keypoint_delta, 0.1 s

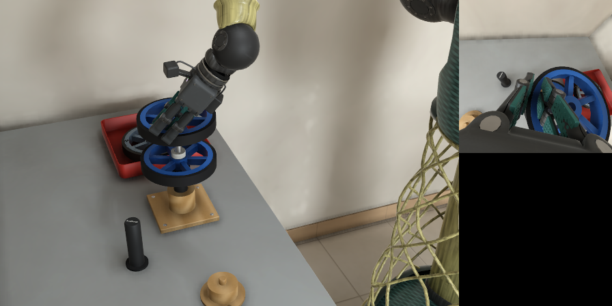R -131 598 1012, -61 79 8, 11 -1 99, 18. Camera 868, 0 55 84, 100 0 0

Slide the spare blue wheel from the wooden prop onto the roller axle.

R500502499502501511500501492
